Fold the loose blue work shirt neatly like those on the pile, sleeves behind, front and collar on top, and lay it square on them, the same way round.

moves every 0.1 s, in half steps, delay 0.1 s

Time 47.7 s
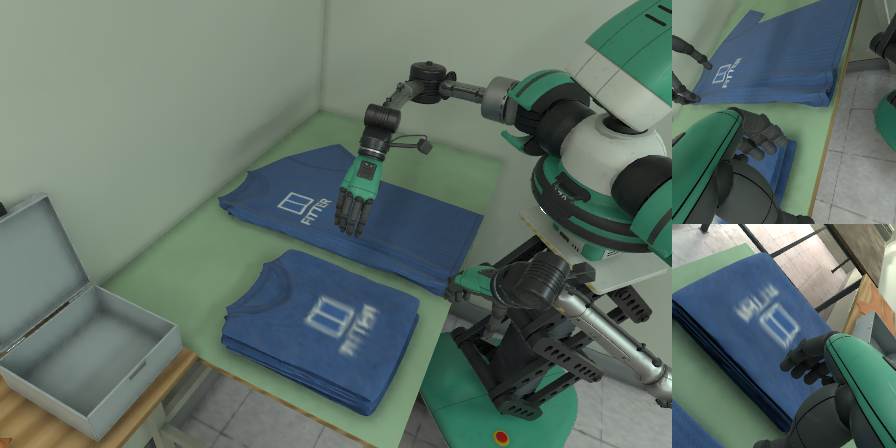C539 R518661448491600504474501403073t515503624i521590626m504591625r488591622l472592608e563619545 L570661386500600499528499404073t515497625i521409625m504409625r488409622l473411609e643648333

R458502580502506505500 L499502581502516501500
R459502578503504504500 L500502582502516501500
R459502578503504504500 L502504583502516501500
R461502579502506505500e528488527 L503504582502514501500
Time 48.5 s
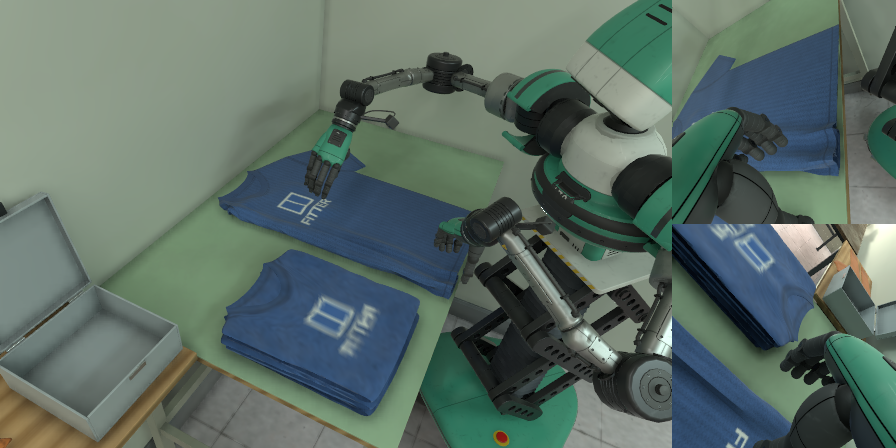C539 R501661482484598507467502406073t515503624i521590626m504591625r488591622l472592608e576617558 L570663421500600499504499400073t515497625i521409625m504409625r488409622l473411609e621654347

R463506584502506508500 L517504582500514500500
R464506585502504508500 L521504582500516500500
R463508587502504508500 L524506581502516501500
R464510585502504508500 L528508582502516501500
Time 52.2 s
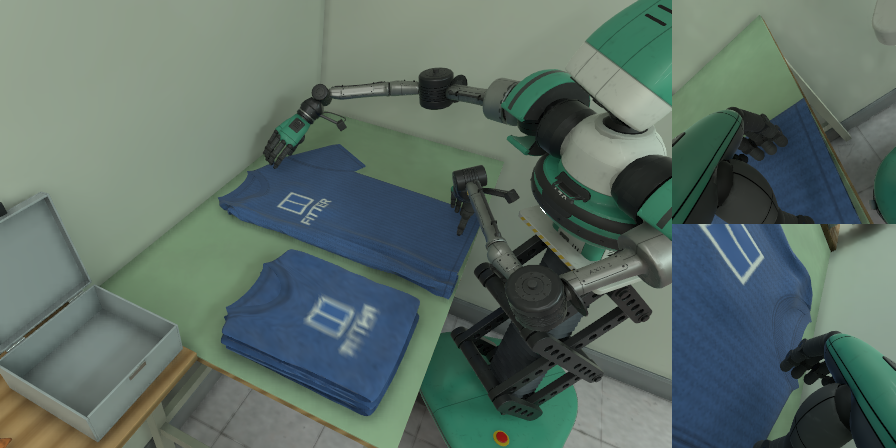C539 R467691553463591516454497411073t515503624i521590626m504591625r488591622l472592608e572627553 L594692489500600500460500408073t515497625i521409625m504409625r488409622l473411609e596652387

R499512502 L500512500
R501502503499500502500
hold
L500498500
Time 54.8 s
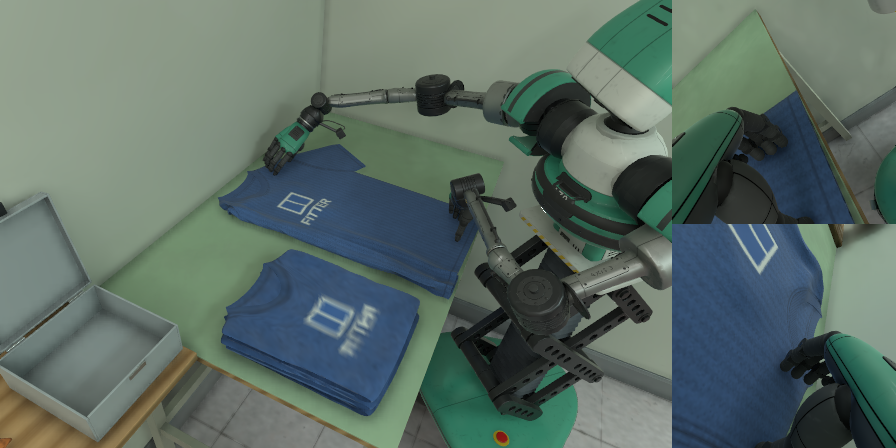C539 R467697554462591516454496411073t514502624i521591625m504591625r488591622l472592608e570630551 L594697489499600501460501408073t515498624i521409625m504410625r488409622l473411609e597654387

Li501500500
Lt501499501m500499501
Rt502507501i500492501m500495500r500495500l500495501 Lt500492501i500505500m500505500r500504500l499503500
R500508500 Ll499503500
Rt501507501m500495500l500495501 Lt500494500i500505500r500504500l499502500
Ri500495500m500495500r500495500 L498508499t500496500i500505500m500505500r500505500l499499499
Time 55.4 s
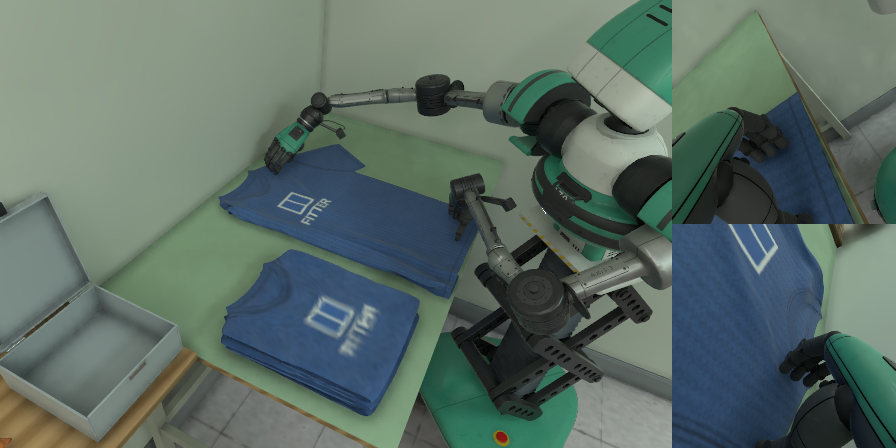C539 R467697554462591516454496411066t513505624i521586625m504587625r488587622l473585610e571630551 L594697489499600501460500408066t514494624i521413625m504413625r488412622l473417611e597654387

Rt502504500m500495500r500495500l499502499 Lt501496500i500506500m500505500l499497498
Rt502500500i500495500m500495500r500495500l499503498 Lt501495500r500505500l499496498
Rt502499500i501495500m500495500r500495500l499503498 Li500506500m500505500r500505500l499492498
Rm500495500r500495500l499503498 Lt500495500i500505500r500505500
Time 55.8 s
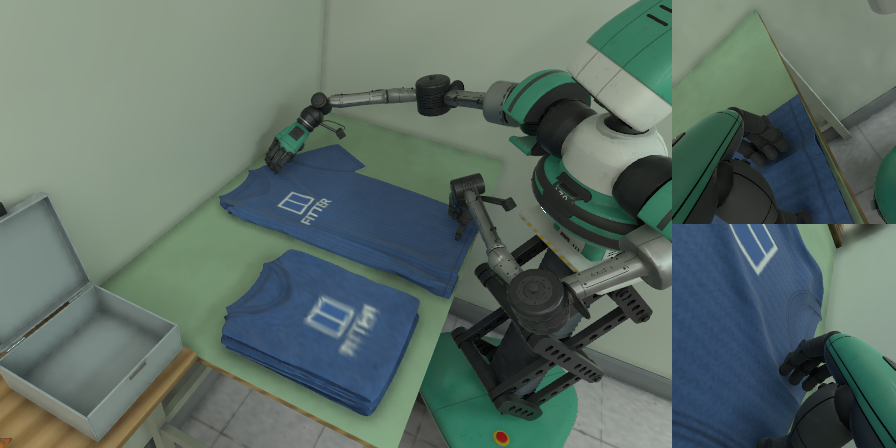C539 R467697554462591516454496411062t513506624i520584625m504581625r488582622l473583611e571631551 L594697489499600501460500408060t515492624i521417625m504417625r488418622l473417611e597654387

Ri501495500m500495500r500495500l499508498 Lt500495500i500505500m500504500r499505500
R501510503i500495500m500495500r500495500 Lt500495500i500505500m500504500r499505500
Rm500495500r500495500 L500506500t500495500i500505500m500504500r500505500
Ri500495500m500495500r500495500 Lt501495500i500505500m500504500r500506500
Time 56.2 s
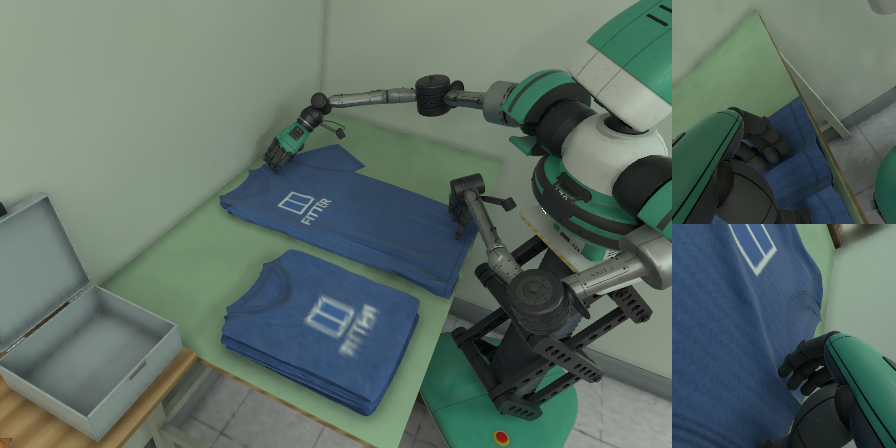C539 R466697553462591515454496411059t512505624i520582625m504575625r488576622l472589609e570631550 L594697489499600501460500408054t514489624i521420625m504421625r487424622l472410609e597654387

Ri501495500m500495500r500495500 L498508499498500499500t501495500i500505500m500504500r500506500
Rm500495500r500495500 Lt501495500i500505500m500504500r500506500
R500508504i501495500m500495500r500495500 Lm500504501r500506500
Rm500495500r500495500 Lt501495500i500505500m500504501r500506500
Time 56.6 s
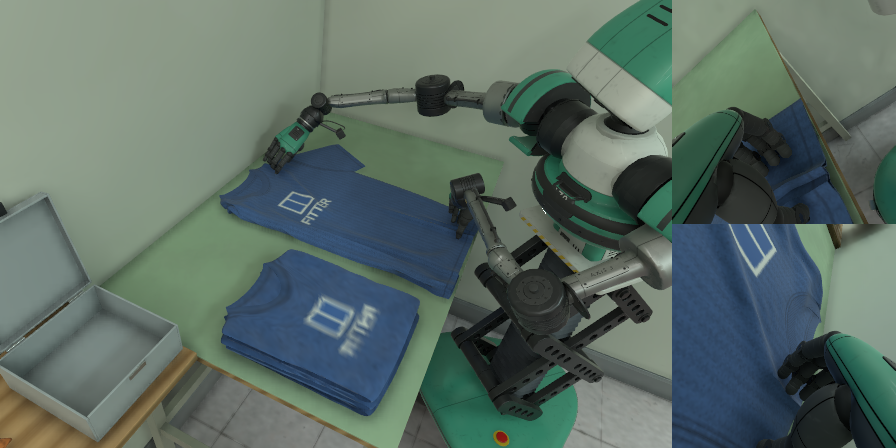C539 R466697553461591515454495411055t512505624i521580625m504569626r488569622l472590609e571631550 L594697489500600500460500408046t515486624i521424625m504425625r487431622l472410609e597654387

R501510503i500495500m500494500r500495500 Lm500504500r500506500
Ri500495500m500494500r500495500 Lt500495500i500505500m500505500r500506500
Rm500494500r500495500 Lt500495500i500505500m500505500r500506500
Ri501495500m500494500r500494500 Lr500506500
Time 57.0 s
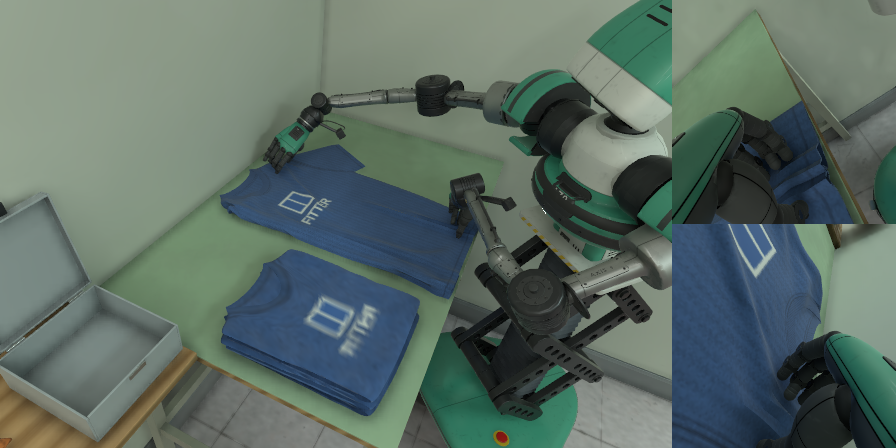C539 R466697553461591515454495411050t512505624i520578626m504562626r488563622l472590609e571631550 L594697489500600500460500408039t515483624i521429625m504429625r487438622l472410609e597654387

Ri501495500m500494500r500494500 L498506499t500495500i500505500m500505500r500506500
Ri501494500m500494500r500494500 Lt501495500i500505500m500505500r500506500
Rm500494500r500494500 L498508499t501495500m500505500r500506499
Ri501494499m500494499r500494500 Lt501495500i500505500m500505500r500506499
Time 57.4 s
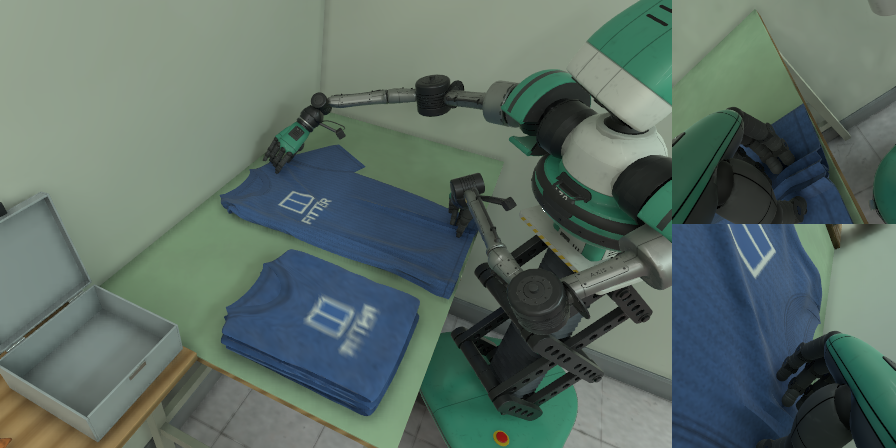C539 R466697553461591515454495411046t513504624i520577626m504555626r488556622l472590609e571631550 L594696489500600500460500408030t515479625i521434625m504435625r487445622l472410609e597654387

R502510505i500494499m500494499r500494500 Lt500494500i500505500m500505500r500506500
Ri500494500m500494500r500494500 Li500505500m500505500r500505500
Lt500494500i500505500m500505500
Ri501495500r500497499 Lt501493500i500505500m500505500
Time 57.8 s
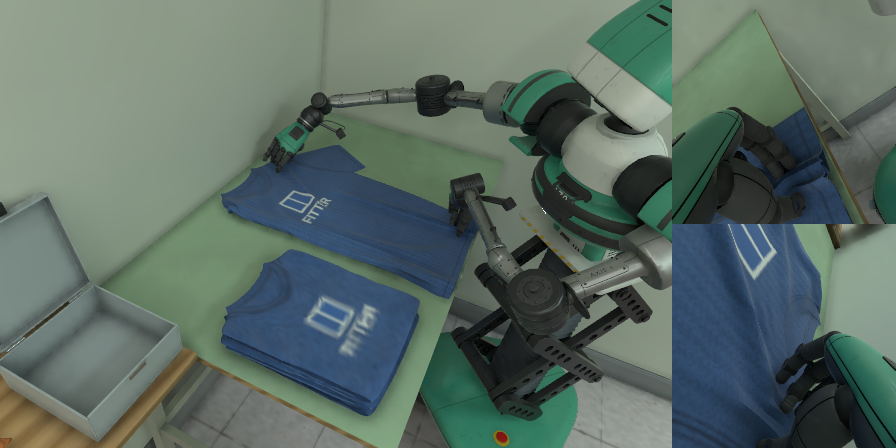C539 R467697553461591515454495411041t513505624i520574626m504548626r488549622l472590609e571631550 L594696489500600500460500408021t514475625i521438625m504440625r487452622l472410609e597654387

Rt502500500i501493500 Li500506500m500505500
Lt501493500i500506500m500505500
L500508500t501492500i500506500m500506500
Ri500491499 Lt501492499i500507499m500506499
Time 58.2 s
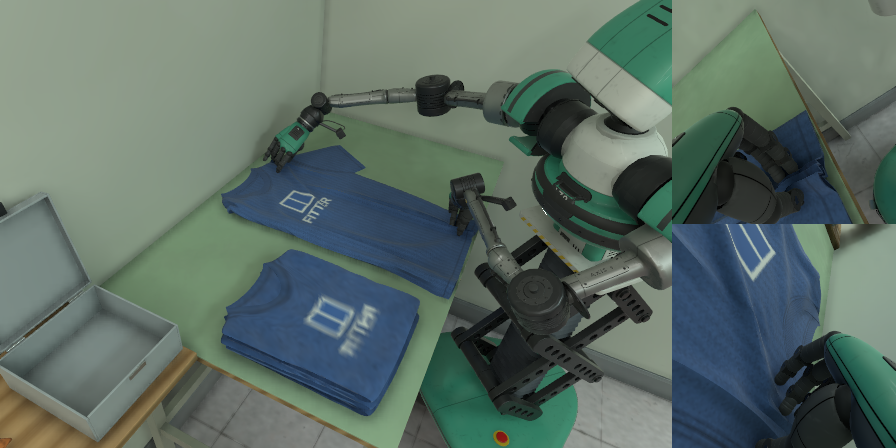C539 R466697553461591515454495411039t514504624i521572626m504546626r488547621l472590609e571631550 L594696489500600500460500408012t514471625i521444626m504445626r488453621l472410609e597654387

R502510505i500491499 Lt501497499i501507499m500506499
L498508499i500507498m501507499
Ri501492499 Lt501490498i500504499m501502499
Lt502478493i499508496m501504497
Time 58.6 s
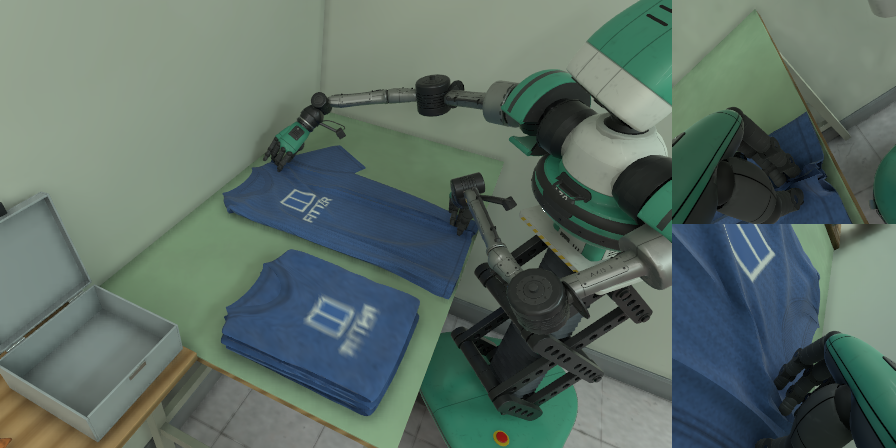C539 R466697553461591515454495411036t514505624i520566626m504546626r488547621l472590609e571631551 L594696489499600500460500408007t514471625i521450626m504449626r488454621l472410609e597654387

Ri501493499 Lt503468488i499512494m500506496l501501500
Ri500494500 Lt504466486i498515493m500508496
Ri500494500 Lt504468487i498515493
Ri500493500 Ll500502500
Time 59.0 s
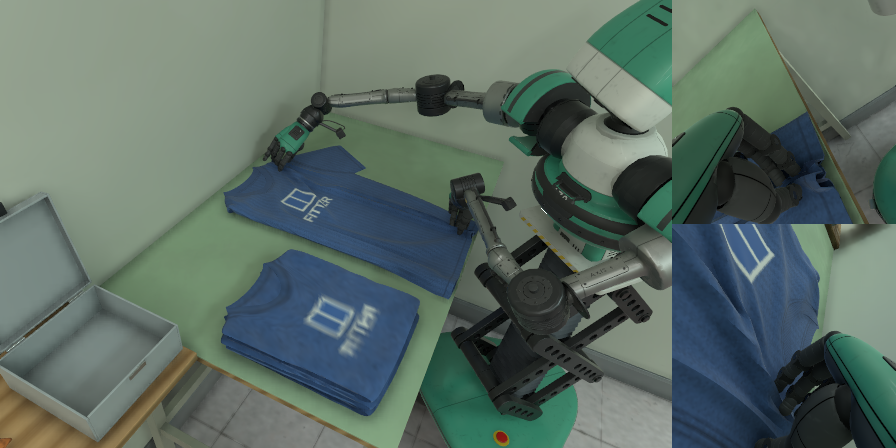C539 R466697553461591515454495411034t514504624i521562626m504546626r488547621l472590609e571631551 L594696489499600500460500408003t515467625i523449625m503449625r488454621l473411609e597654387

Rt501516499i500492497m500498498
Rt502527497i500487495m500495497l500499500
Rt502536494i499482493m501493496 L499508502l500501500
R501508503t503528494i499485495l500499500 Ll500501500
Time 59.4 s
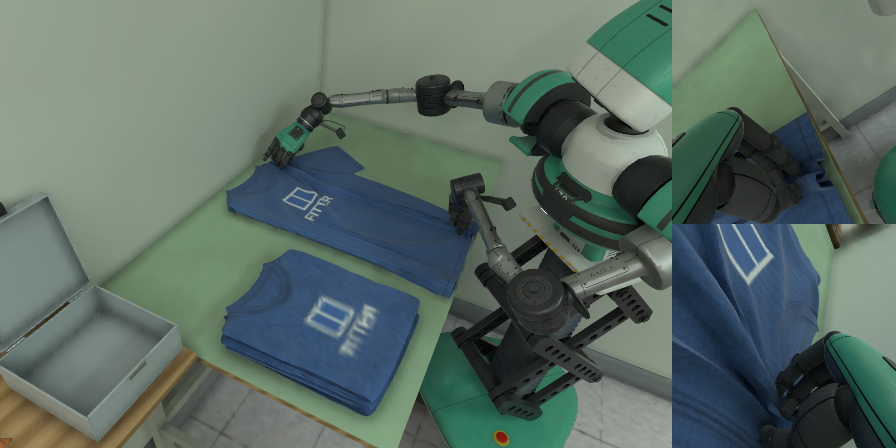C539 R467697554462591515454495411011t515522623i521553623m504543623r488547621l472589609e571631551 L594696489500600500460500408003t515467625i523449625m503449625r488454621l473413609e597654387

R499506502t502519495i499488496l500498501
Rm499497498 Ll500501500
R500508504t502519494i499488496 L500506500l500501500
R500510504t502520494i499487496l501501500 Ll500501500
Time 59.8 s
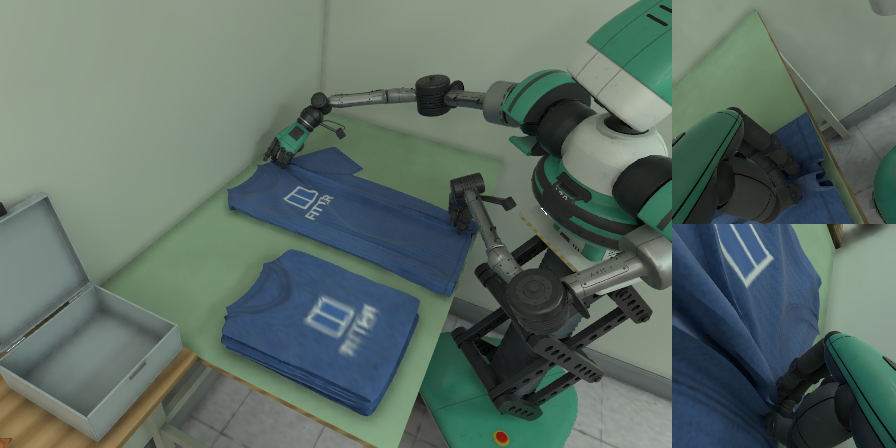C539 R467697554462591515454496411002t515529623i520548623m506543624r488547621l472588610e571631551 L594696489500600500460500408003t515467625i523449625m503449625r488454621l473415609e597654387

Rt502521494i500486495 Ll500501500
Rt503522493i501486494 L500508500l500501500
Ri500485493 Ll500501500
Rt503523492 Ll500501500
Ll500501500
Li497516493l500501500
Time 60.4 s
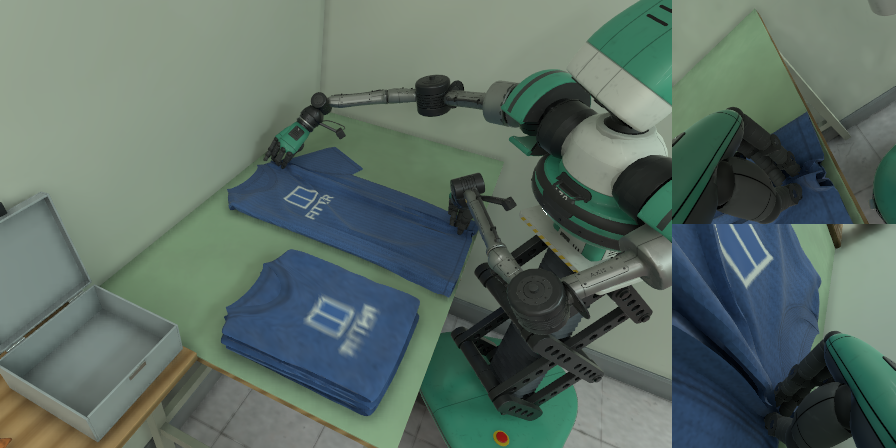C539 R466697554462591515454496411001t515528623i520546624m505543624r488547621l473588610e570631550 L594696489499600500460500408003t515467625i523449626m503449625r488454621l473417609e597654387

Ll500501500
R501508503
Ll500501500
R501510503 L497506501t505469487
Lm502508496l500501500
Ll500501500
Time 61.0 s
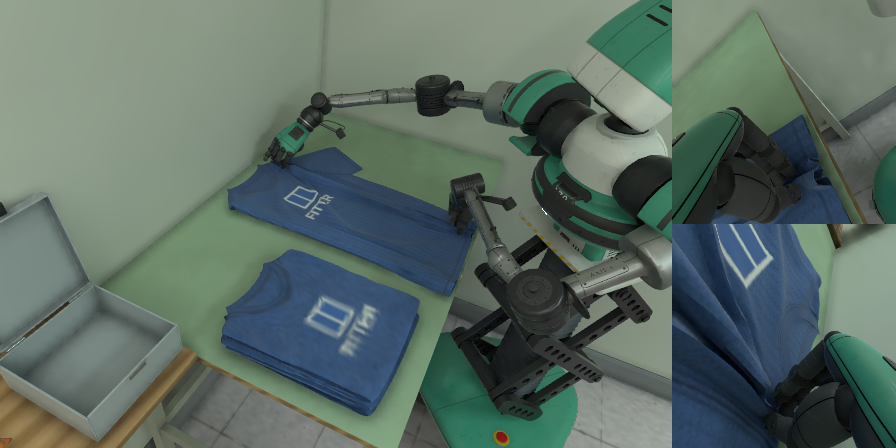C539 R467697554462591515454496411001t515528623i520546624m505543624r488547621l473588610e571631550 L594696489500600500460500408003t513466625i518448626m503449625r488454621l473418609e597654387

hold
L500508500l500501500
hold
Ll500501500
Ll500501500
hold
R501508503 Ll500501500
Ll500501500
R501510503
Ll500501500
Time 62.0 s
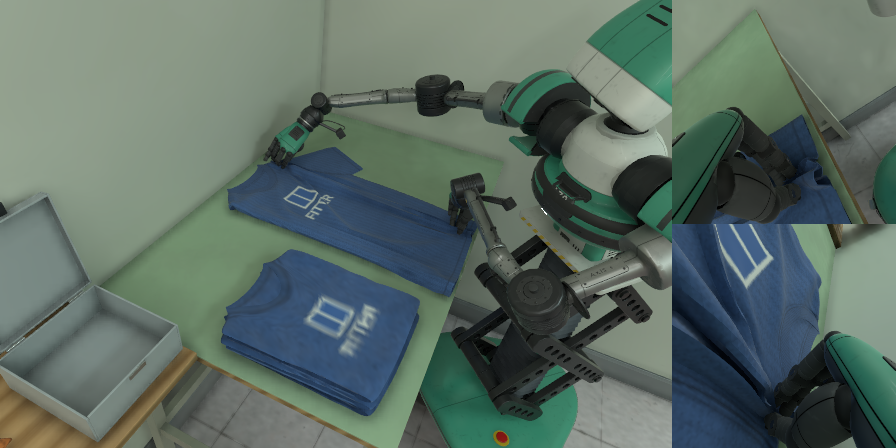C539 R467697554462591515454496411001t515528623i520546624m505543624r488547621l473588610e571631551 L594696489499600500460500408003t513466625i518448626m504449625r488454621l472422609e597654387

Ll500501500
L497506501
Ll500501500
Ll500501500
hold
Ll500502500
hold
R500506500 L498504499
R498504499 L497502496l500502500
R496498495 L495496493
